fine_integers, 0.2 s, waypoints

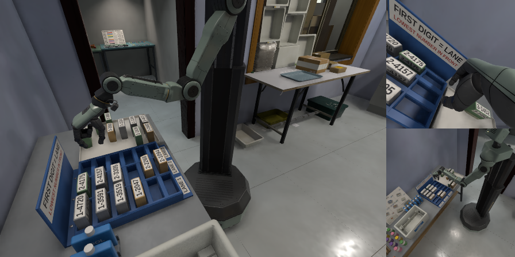R 493 -520 130, 0 -1 -100, 57 -82 1, 22, tips 20 28 148, 20 85 150, 8 52 89, -13 49 80. Base. Camera 1047 -25 587, -84 -12 -54, -13 99 -1
49276,-52044,12980,29856,9284,-32,2176,1960,2770,14843,2012,8462,14987,822,5249,8930,-1335,4865,7979,0,0,0

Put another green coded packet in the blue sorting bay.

45679,-55837,13016,29829,9330,-48,2184,1945,2785,14842,2003,8422,14985,818,5244,8948,-1333,4874,7921,7,4,3
